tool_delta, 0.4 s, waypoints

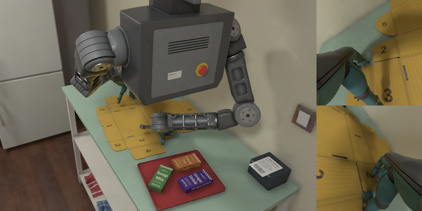R 70 867 1070, 12 99 8, 23 -11 97, 25, tips 13 20 106, 16 77 107, 6 43 74, -10 40 66. L -150 844 1394, -9 99 -9, -68 -13 -72, 96, tips 15 10 124, 21 -102 125, 5 -107 124, -12 -104 122. Base. Camera 865, 2 53 85, 100 -5 0

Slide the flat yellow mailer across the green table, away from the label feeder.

R522481499497502488505t505494501i500500501m500500500r500500500 L489536509498500500500t500500500i500499500m498506501r500500500 B500500500
